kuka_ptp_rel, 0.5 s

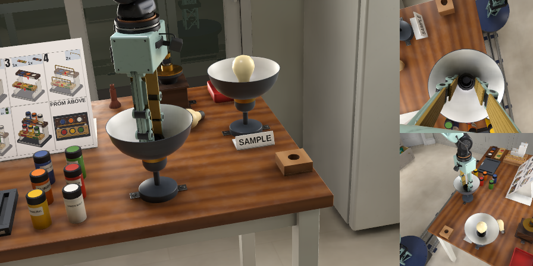R joints 41 36 106 0 38 -19, 592 -488 151, 0 0 -100, 38 92 0, 53. Torso joints 158. Camera 651 625 703, -13 -88 -45, -98 18 -7

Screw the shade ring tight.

PTP_REL {A1 0.00, A2 -0.03, A3 0.13, A4 0.05, A5 -0.04, A6 43.82}
GRIP(45.2)
